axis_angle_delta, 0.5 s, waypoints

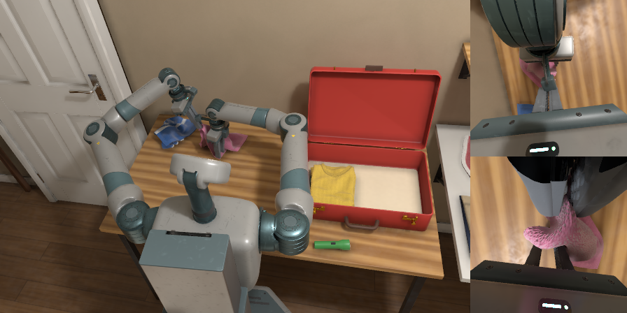R 635 113 784, 3 9 -100, 96 -27 0, 27. L 650 185 938, 5 -27 -96, -98 15 -10, 4. Base. Camera -574 -287 2050, 67 18 -72, 15 -98 -11

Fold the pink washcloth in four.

right position: 0.1 0.6 -1.3; rotation: 0.93 0.31 -0.18 0.6
left position: 0.0 0.0 0.0; rotation: -0.40 0.19 0.90 0.1; gripper: 0.2
base: 0.0 0.0 0.0
